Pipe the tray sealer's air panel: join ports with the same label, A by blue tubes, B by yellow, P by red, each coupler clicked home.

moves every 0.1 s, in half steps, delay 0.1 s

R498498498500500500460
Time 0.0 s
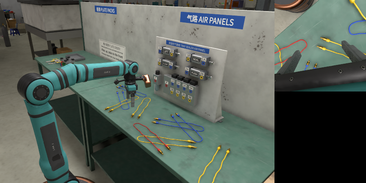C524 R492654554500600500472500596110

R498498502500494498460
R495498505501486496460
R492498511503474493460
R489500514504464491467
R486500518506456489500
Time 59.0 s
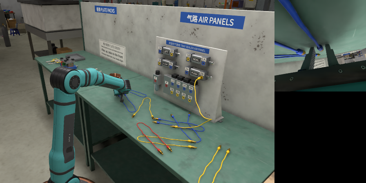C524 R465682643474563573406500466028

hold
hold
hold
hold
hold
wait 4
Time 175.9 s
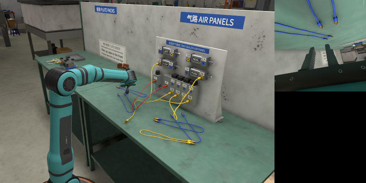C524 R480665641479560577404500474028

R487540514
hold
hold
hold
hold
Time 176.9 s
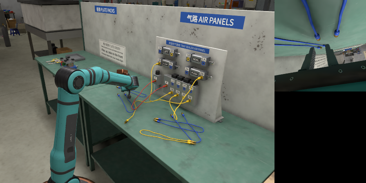C524 R478675645473560575406500466028

R497536507498504500500
R498524502
R500516500
hold
hold
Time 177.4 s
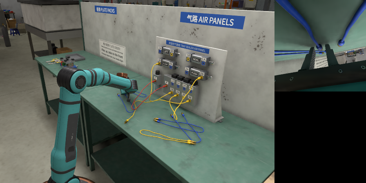C524 R478682646475561575405500468028

hold
R498498498500500500472
hold
hold
hold
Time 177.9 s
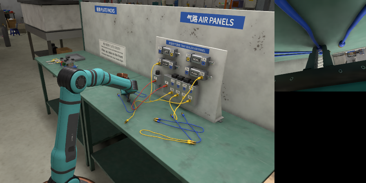C524 R478682646475561575405500468012

hold
hold
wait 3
R500480490
R502462480
R493436462
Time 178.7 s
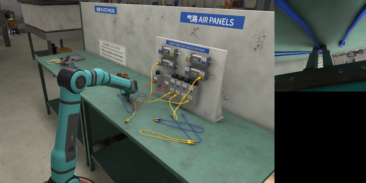C524 R478681646475561575405500468012

R479418447502502500500
R462404432502508498500
R449396423502516500500
R443392416500526500500
R444394410500536500500
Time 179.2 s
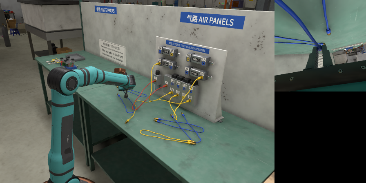C524 R472665634478560577404500473012

R455396402500540498500
R469398394502544498500
R489402386502544498500
R509408379502544500500
R528416373502544500500
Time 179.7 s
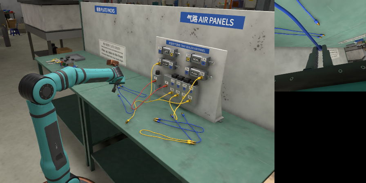C524 R466645614501560580400500501012

R545424372502544498500
R557432370500544498500
R567438370500544498500
R577444374500544498500
R586448378500544498500
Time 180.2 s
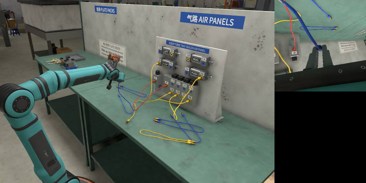C524 R476631589524559577405500530012

R599454386500546498500
R613458397500546498500
R629468419500546498500
R641476445500546498500
R648492481498544498500
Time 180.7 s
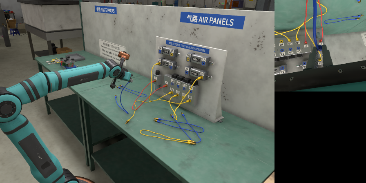C524 R497622569547558567418500557012

R648504516498544498500
R644516544498538498500
R639522561500532498500
R633526572500522498500
R628528577
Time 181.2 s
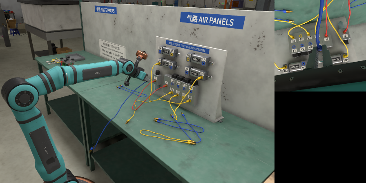C524 R529625575564558551437500578012

R623532580
R619532580
R601530570
R577524555
R547512533
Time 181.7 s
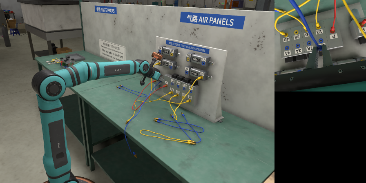C524 R550631589565558549439500579012

hold
R507498503
hold
hold
hold
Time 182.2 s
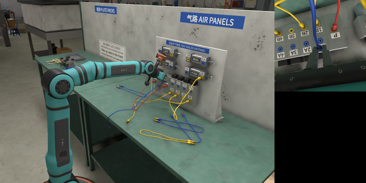C524 R554632593565558550439500579012

hold
R499496496
hold
hold
hold
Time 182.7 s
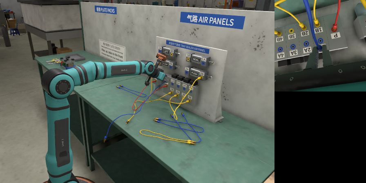C524 R554632593565558550439500579012

hold
hold
hold
hold
hold
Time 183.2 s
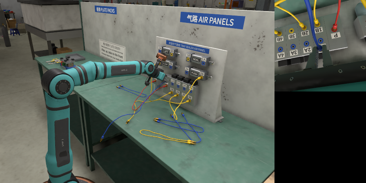C524 R554632593565558550439500579012

hold
hold
hold
hold
hold
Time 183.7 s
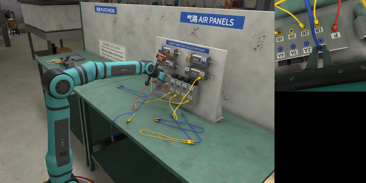C524 R554632593565558550439500579012

hold
hold
hold
R500512500
R504528501
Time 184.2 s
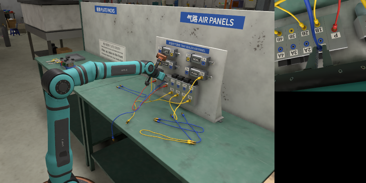C524 R554632593565558550439500579012

R507540505502500498500
R511542506
R513532509
R515524509
R514512511
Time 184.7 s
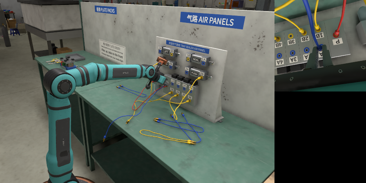C524 R556640594565557550439500579012

R514506511
R514500511
R515498509
R513496509
R511496506
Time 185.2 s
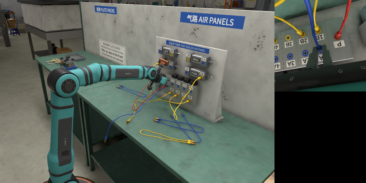C524 R559641597565557550439500579012

R511496506
R511496506
R509496506
R506496503
hold
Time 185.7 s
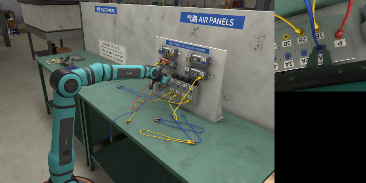C524 R561641598565557550439500579012

R502496500502498498500
R502496500
hold
hold
hold
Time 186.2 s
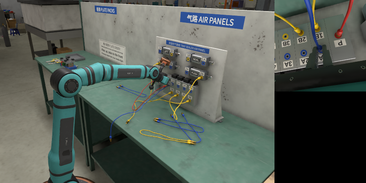C524 R561641598565557551439500579012

hold
R506496503
R509496506
R514498511
R518500514
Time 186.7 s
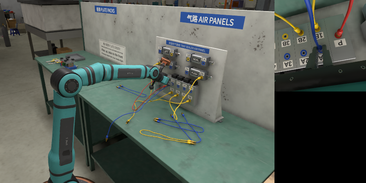C524 R562641598564558550439500579012

R520500514
R520500514
hold
hold
R514502511
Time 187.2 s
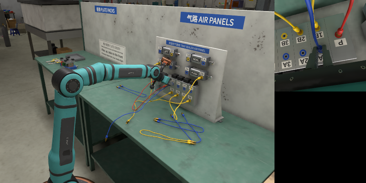C524 R563641599564558550438500579012

hold
hold
hold
hold
R504498503
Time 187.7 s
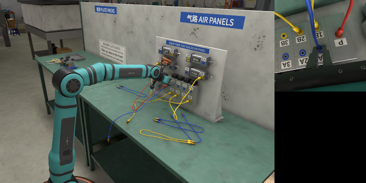C524 R563641599564558550438500579012

R496494497
R493494495
hold
hold
hold
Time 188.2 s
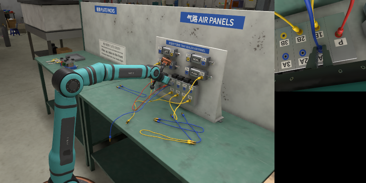C524 R563641599565557551439500579012

hold
hold
hold
hold
hold
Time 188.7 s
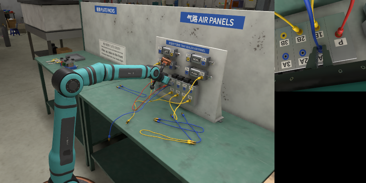C524 R563641599565557551439500579012

hold
hold
hold
hold
hold
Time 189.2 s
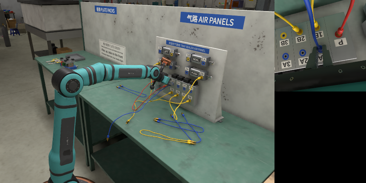C524 R563641599565557551439500579012

hold
hold
hold
hold
hold
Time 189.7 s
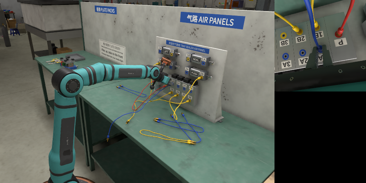C524 R563641599565556551439500579012

hold
hold
hold
hold
hold
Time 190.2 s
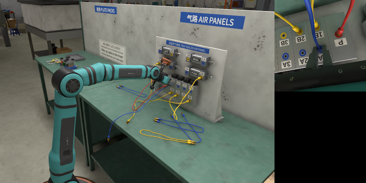C524 R563641599565556551439500579012

hold
hold
hold
hold
hold
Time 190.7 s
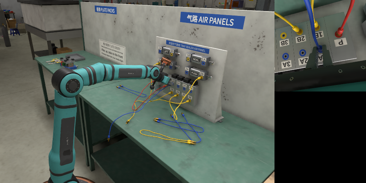C524 R563641599565556551439500579012

hold
hold
hold
hold
R493494495500500500516
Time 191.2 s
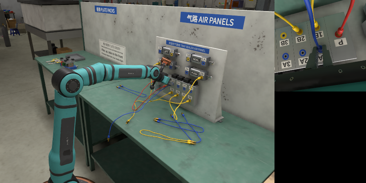C524 R563641599565556551439500579012

hold
hold
hold
hold
R493492493
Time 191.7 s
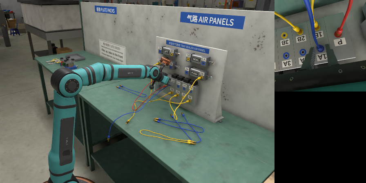C524 R562641599565557551439500579028

R483482484
R466468473
R449458460
R434456453499494504500
R423458447497486507500
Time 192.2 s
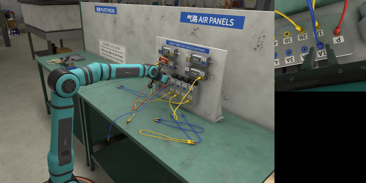C524 R556636594565557551438500579028

R416466447491476513500
R410476446488468518500
R406482448486460520500
R402486449484456521500
R402492449482454519500
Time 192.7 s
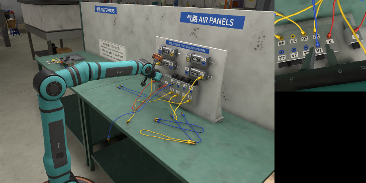C524 R540631584549566557425498566028

R400496446482452519500
R400502446480452519500
R401504444478454518500
R401508444477454516500
R401510444477454516500
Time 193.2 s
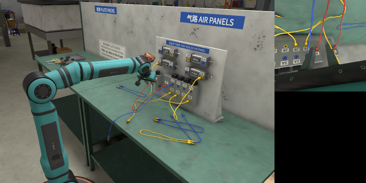C524 R521631574522578559408496540028

R401512443475454514500
R403516443475454514500
R403518441473454511500
R405518441474454509500
R405516441472454507500
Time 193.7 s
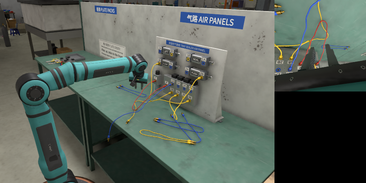C524 R502635563498588548401492511028

R405518441473454505500
R406518439473454503500
R406518439473454503500
R408516440471454501500
R410518438472454499500
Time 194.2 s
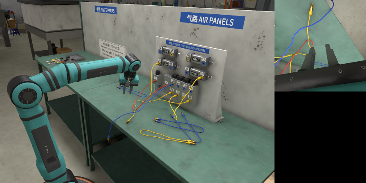C524 R483638551484594529403489480028

R412518438472454497500
R412520438472454495500
R414522441472454495500
R413524445475454493500
R414528447475454491500
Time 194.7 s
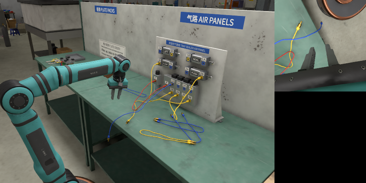C524 R466643540482598505413486453028

R416532449478454490500
R420538452478454490500
R423546457478454488500
R427554464478454486500
R432562471480454486500
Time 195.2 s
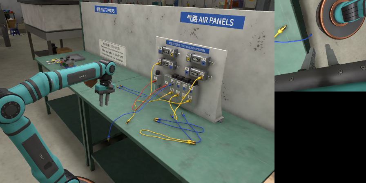C524 R449650530491598485431483430028

R441570481483454484500
R451578491483454484500
R463584503485454483500
R475590514485454481500
R486592520487454481500
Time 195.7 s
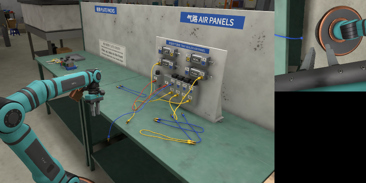C524 R439666528510596473454480413028

R493592525488454479500
R497592526490454480500
R501594529490454480500
R507594528492454478500
R511594527494452478500
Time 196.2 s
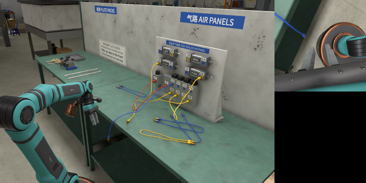C524 R439685532533590471480477405028

R518592524494452477500
R525592521496452477500
R527582517498456479500
R528566511499462484500
R521542506500474488500
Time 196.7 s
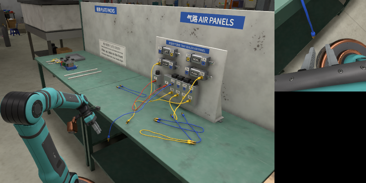C524 R443703537554582482508474404028

hold
R504508501501494496500
hold
hold
hold
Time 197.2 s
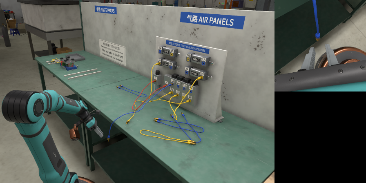C524 R445707538559580487515474405028

hold
R500498498502500502500
R506502499509502508500
R514508501515506515500
R524512501522508523500
R530516502524508525500
R535516500519506518500
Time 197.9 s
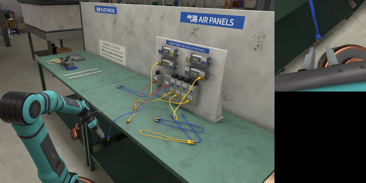C524 R449709538550586493514485402028

R534516502
R530514502
R526510501
R518506501
R512504500
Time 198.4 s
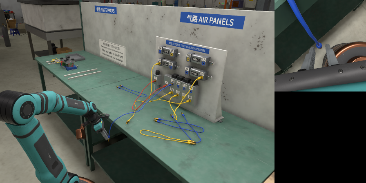C524 R455712538546589497513490401028

hold
hold
hold
R498498500500500500472
hold
